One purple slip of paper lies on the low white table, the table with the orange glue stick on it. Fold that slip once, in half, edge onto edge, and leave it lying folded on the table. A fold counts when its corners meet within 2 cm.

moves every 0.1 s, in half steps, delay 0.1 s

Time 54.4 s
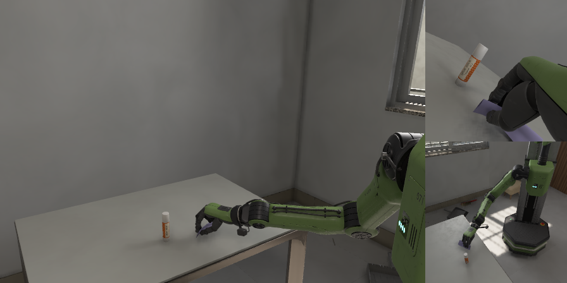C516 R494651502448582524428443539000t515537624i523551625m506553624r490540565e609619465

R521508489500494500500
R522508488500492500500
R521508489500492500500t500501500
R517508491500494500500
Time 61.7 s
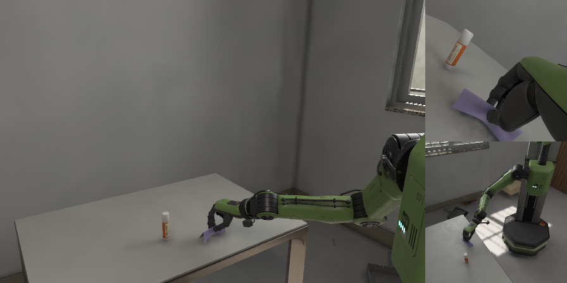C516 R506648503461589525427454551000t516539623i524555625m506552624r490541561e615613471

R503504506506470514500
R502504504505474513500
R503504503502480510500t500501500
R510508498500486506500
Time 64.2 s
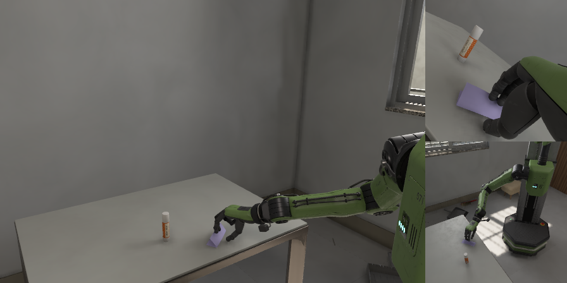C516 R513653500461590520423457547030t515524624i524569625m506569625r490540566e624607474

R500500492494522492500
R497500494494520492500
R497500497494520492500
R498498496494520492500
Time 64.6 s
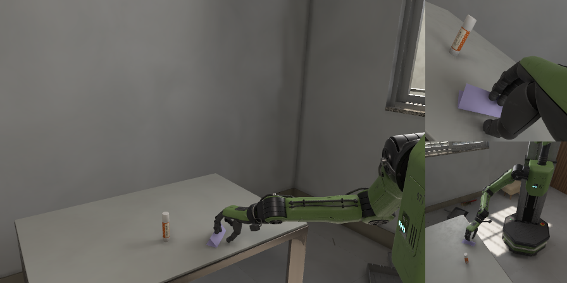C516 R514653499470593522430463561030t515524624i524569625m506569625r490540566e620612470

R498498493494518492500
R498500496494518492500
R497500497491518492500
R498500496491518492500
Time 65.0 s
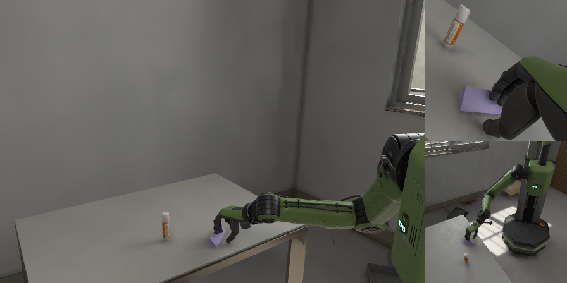C516 R514653498478595521437470572030t515524624i524569625m506569625r490540566e615617467

R497500494490520490500
R494502497487524491500
R493502499485528489500
R494502500485526489500
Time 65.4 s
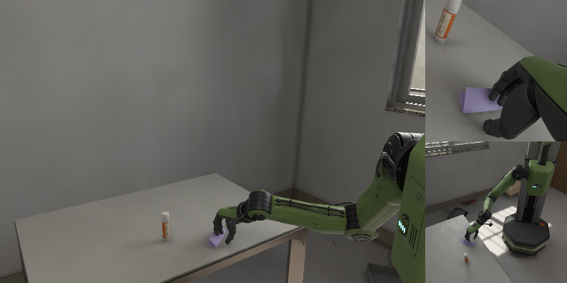C516 R513653497487598516447480583030t515524624i524569625m506569625r490540566e607620463

R494502500484526491500
R493502502484528491500
R493502502483528492500
R493502502484528493500
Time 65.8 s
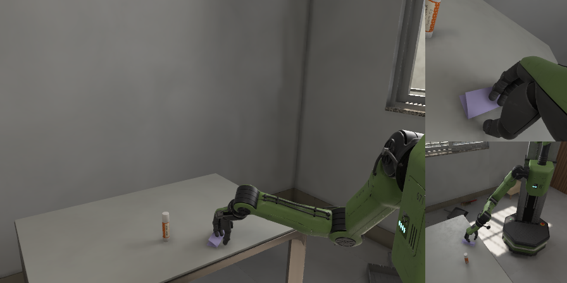C516 R512654497496600506464494593030t515524624i524569625m506569625r490540566e595622460

R496502502486526495500
R496500502487526493500
R496498502490522496500
R497492500494518500500
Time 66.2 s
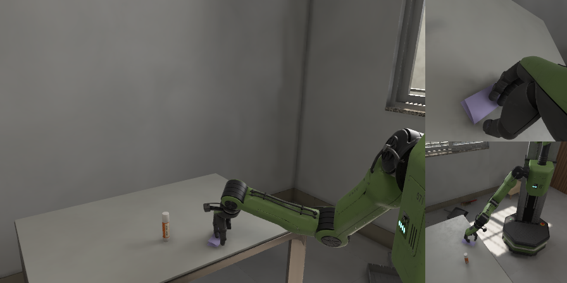C516 R511654496501600495483505598030t515524624i524569625m506569625r490540566e586621459

R500488497496514502500
R500480494
R501478490
R502480489
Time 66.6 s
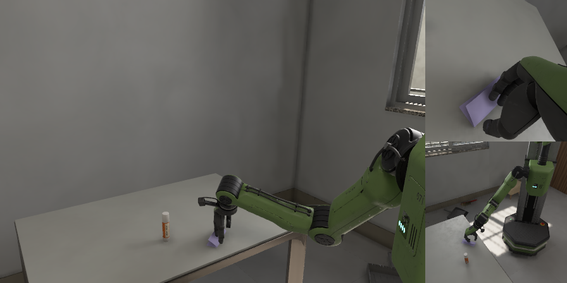C516 R510652496500600491493509599030t515524624i524569625m506569625r490540566e583620459

R503486491
R501494496
hold
hold
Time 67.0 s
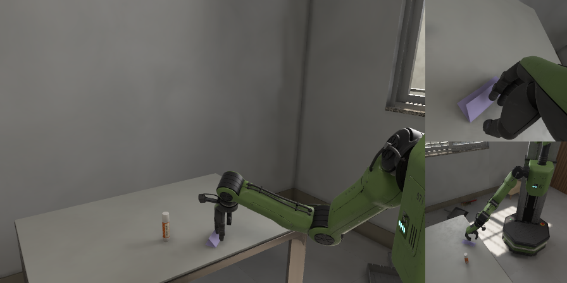C516 R511649494500600491493509599030t515524624i524569625m506569625r490540566e583620459

R494498483500492503500
R488498469499486504500
R488500469499486501500
R488504478499488501500
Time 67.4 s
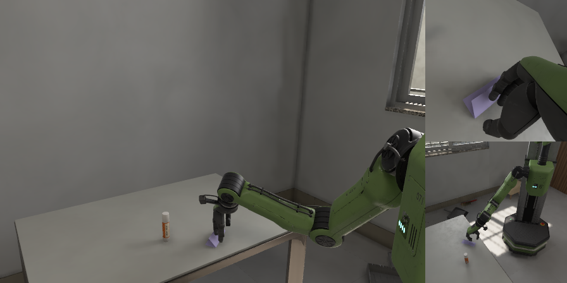C516 R510649491499600491488509599030t515524624i524569625m506569625r490540566e583621457

R487512488499488501500
R487518496500490500500
R489520500500492500500
R492520500500494500500
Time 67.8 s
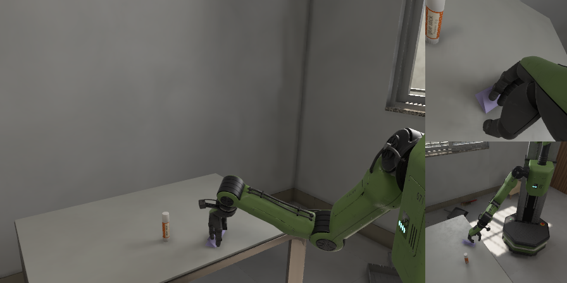C516 R507651488499600490480509598030t515524624i524569625m506569625r490540566e583623455

R497516500500496500500
R499512501
R500508500500498500500
R500502500
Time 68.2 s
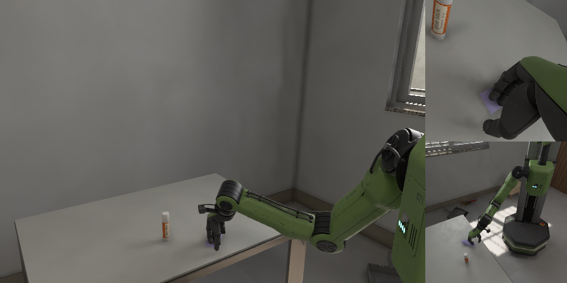C516 R506654488500600490477509597030t515524624i524569625m506569625r490540566e583623454

R501490499500502500500
R504478501500506500500
R512474508500514500500
R516478518500522500500
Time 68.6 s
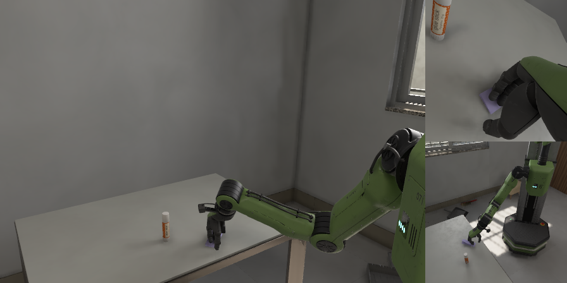C516 R506653488500600490478509597030t515524624i524569625m506569625r490540566e583623455

R509494528500520500500
R501508531500512500500
R496516521
R496518510500498500500
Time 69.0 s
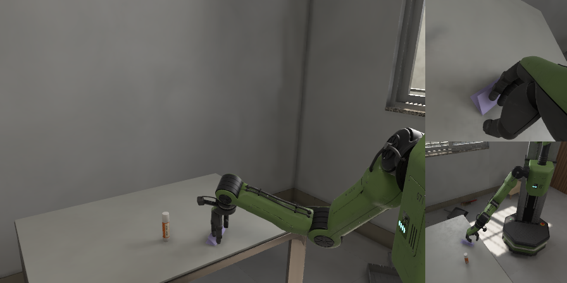C516 R508651493498600490490509599030t515524624i524569625m506569625r490540566e582621457

R497516503500496500500
R500514500
R500508500500498500500
R500502500
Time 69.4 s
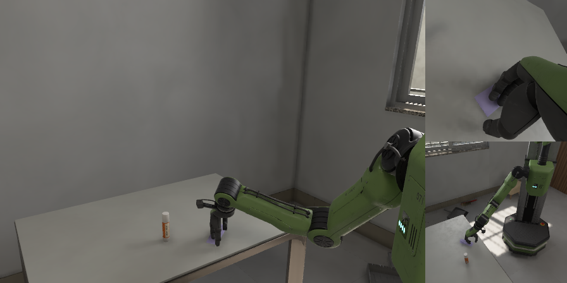C516 R508654494499600490489510599030t515524624i524569625m506569625r490540566e582621457

R501490499500502500500
R506478500500506500500
R510474510500516500500
R516478521500524500500
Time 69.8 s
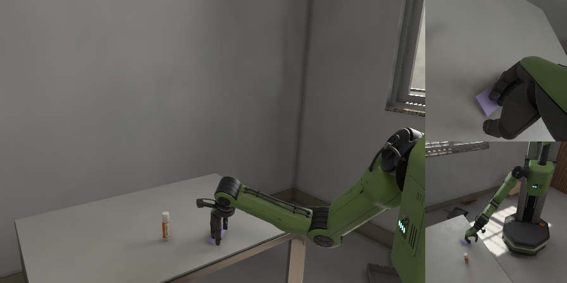C516 R508653494498600490491509599030t515524624i524569625m506569625r490540566e582621457

R511494529500520500500
R501508534500512500500
R497516524500504500500
R496518510500498500500
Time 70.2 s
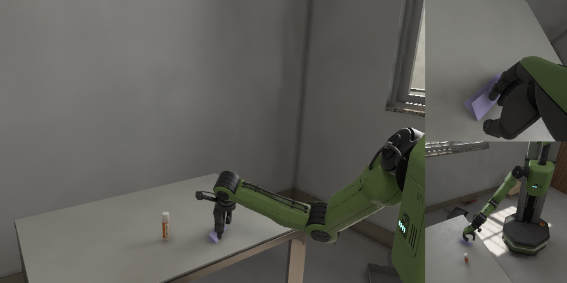C516 R510651500497600491504510599030t515524624i524569625m506569625r490540566e580618460

R499516501500494500500
R500514500
R500508500
hold
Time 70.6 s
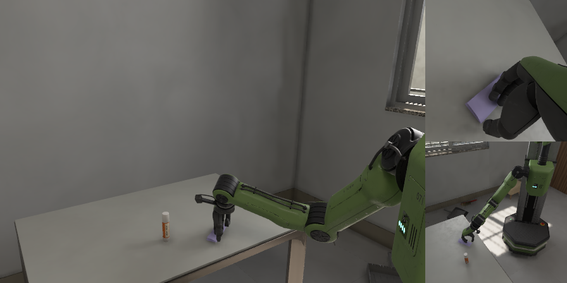C516 R509654501498600491502510600030t515524624i524569625m506569625r490540566e580619460

R501490499500502500500
R503478500500506500500
R510472510500516500500
R515478519500524500500
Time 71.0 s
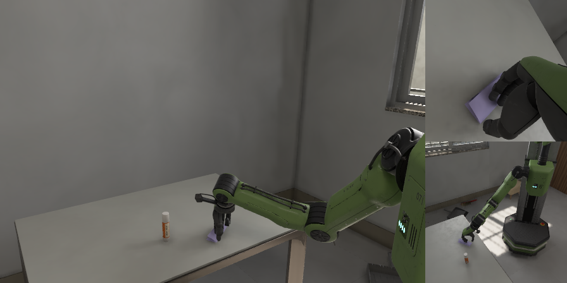C516 R510652501497600491505509599030t515524624i524569625m506569625r490540566e580618461

R509494528500520500500
R501508531500510500500
R498516523500500500500
R496518510500496500500
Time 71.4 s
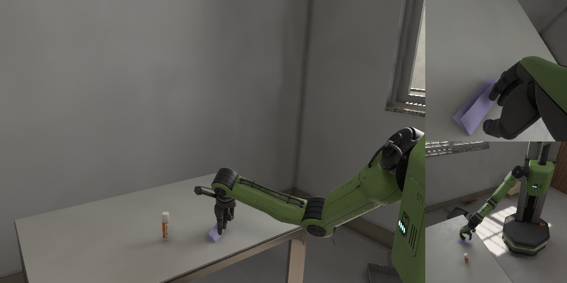C516 R511651506496600491517510598030t515524624i524569625m506569625r490540566e579616462

R499516501500494500500
R500514500
hold
hold
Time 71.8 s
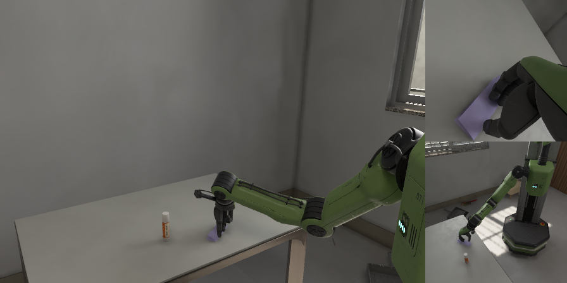C516 R511654508496600491514510599030t515524624i524569625m506569625r490540566e579616462

R501490499500502500500
R503478497500506500500
R505472491500508500500
R509474487500508500500
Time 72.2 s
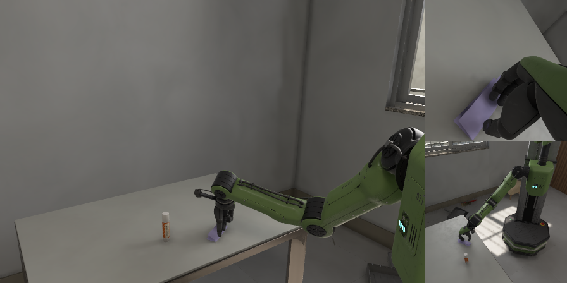C516 R511652507496600491516510598030t515524624i524569625m506569625r490540566e579615462

R509476481500506500500
R508480480
R505490486
hold
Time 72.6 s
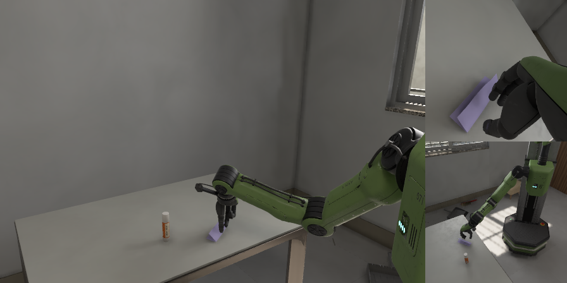C516 R513647504496600491520509598030t515524624i524569625m506569625r490540566e579616463

R499500499
hold
hold
hold
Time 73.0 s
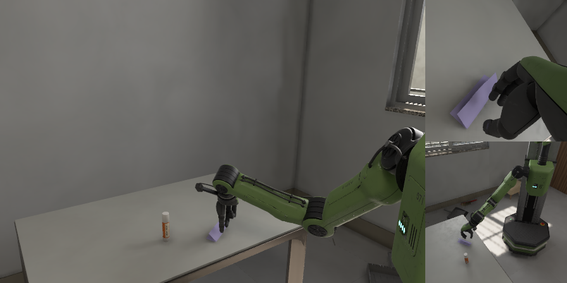C516 R513647503496600491520510598030t515524624i524569625m506569625r490540566e579616462

R502498527500510500500
R503496552500520500500
R502500554500520500500
R503508538500512500500
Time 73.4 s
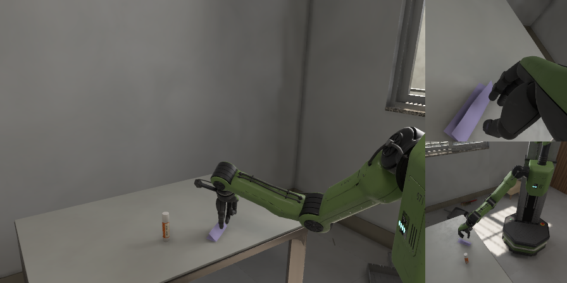C516 R513647510495600491528510595030t515524624i524569625m506569625r490540566e577613464

R501516525500502500500
R496520516501494501500
R493522507501490501500
R493522504500488500500
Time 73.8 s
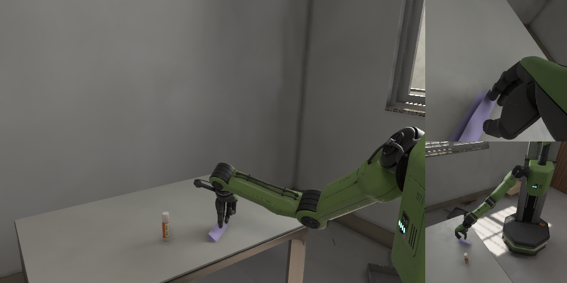C516 R513650515495600492528510595030t515524624i524569625m506569625r490540566e576612465

R494518503500490500500
R497514500500494500500
R499510499
R500508500500498500500
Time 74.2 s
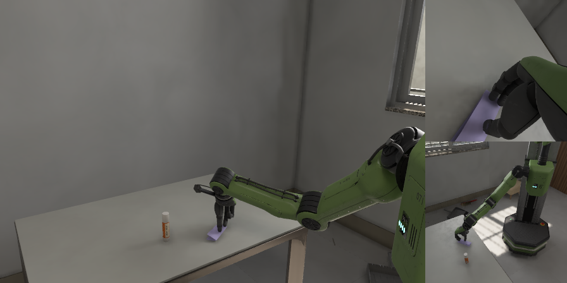C516 R512654515496600491523510597030t515524624i524569625m506569625r490540566e576612465

R500506500
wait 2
R501504499
R501506499500500500500
Ri500501500
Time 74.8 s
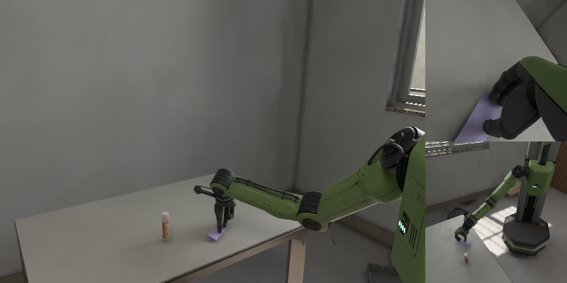C516 R512655516495600491522509597030t515524624i524569625m506569625r490540566e576613464

hold
R500506500m500501500
Rm500502501
hold
R501496499499502499500i500502501
R501486499499504499500
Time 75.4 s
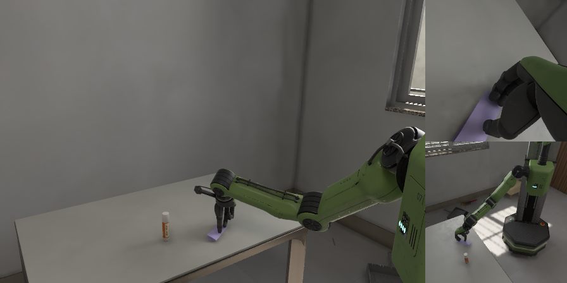C516 R512655516495600492522509597030t515524624i524569625m506569625r490540566e576613464

R503478497500508500500
R505474494500512500500i500499500m500499500
R508474491500512500500
R507476490500510500500
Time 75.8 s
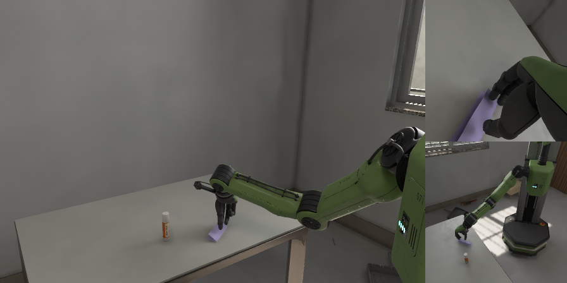C516 R513650515495600491528510595031t515524624i524570626m506570626r490540566e576612465

R502480486501502501500
R494486480501494501500
R493498472500488500500
R495506468499484499500
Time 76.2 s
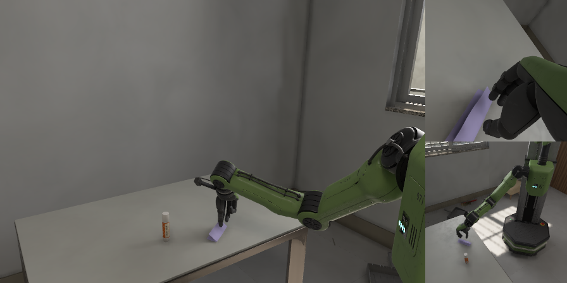C516 R513647511494600492528509596031t515524624i524570626m506569626r490540566e577612465

R496506477
hold
Rt500501500
hold
hold
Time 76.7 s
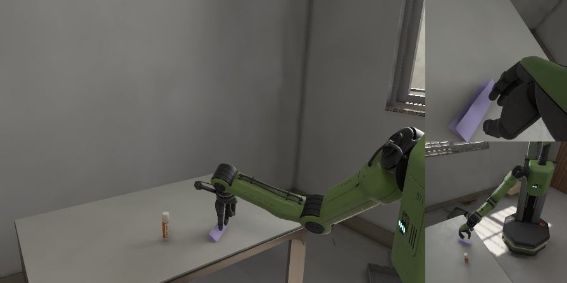C516 R512648508495600491522509597030t515524624i524570626m506569626r490540566e578614463

R496510499502508510500
R491520497505514518500
R487526499505506515500
R487524502502496507500
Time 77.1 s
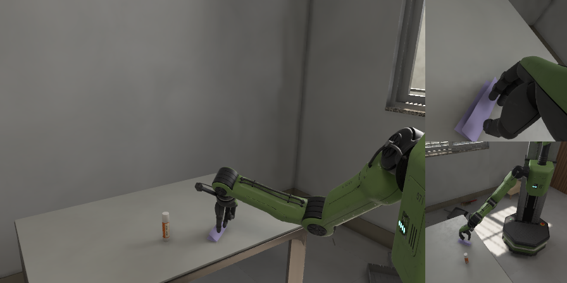C516 R511650507487599494527509596030t515525624i524570626m506569626r490540566e579616463

R492522503500492500500
R496520502500494500500
R500512500
R501508499500498500500
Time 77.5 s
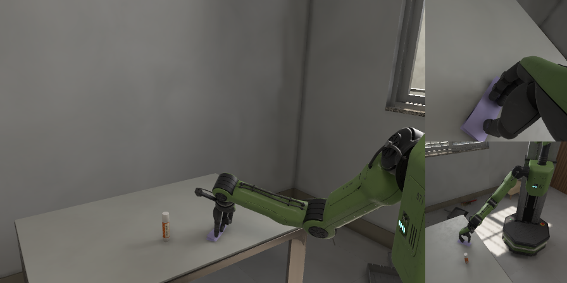C516 R509654508486599494523510597029t515525624i524569626m506569625r490540566e580617462

Rm500501500
hold
R500498500500502500500m500502501
R501488499500506500500
R506478497500510500500m500502501
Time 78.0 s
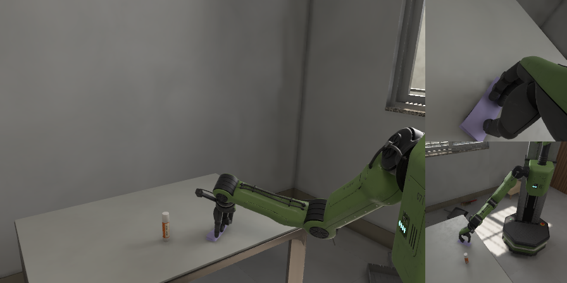C516 R509655508486599494522509597029t515525624i524569626m506568625r490540566e580617462

R508472494500510500500
R505478483500502500500m500499500
R498486473500494500500m500499500
R493498469500486500500
